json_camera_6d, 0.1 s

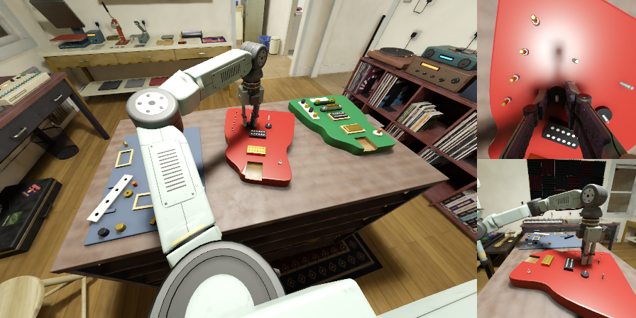R 46 -163 686, 0 67 74, 96 -21 19, 26. Base. Head -14 48. Camera 467, 0 -67 -74
{"arm": {"position": [0.046, -0.163, 0.686], "rotation": [-0.283, -0.714, 0.641, 0.959, -0.210, 0.190], "gripper": 0.026}, "base": [0.000, 0.000, 0.000], "head": [-0.243, 0.838]}

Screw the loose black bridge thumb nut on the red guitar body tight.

{"arm": {"position": [0.046, -0.163, 0.686], "rotation": [0.215, -0.727, 0.653, 0.977, 0.160, -0.144], "gripper": 0.000}, "base": [0.000, 0.000, 0.000], "head": [-0.242, 0.838]}
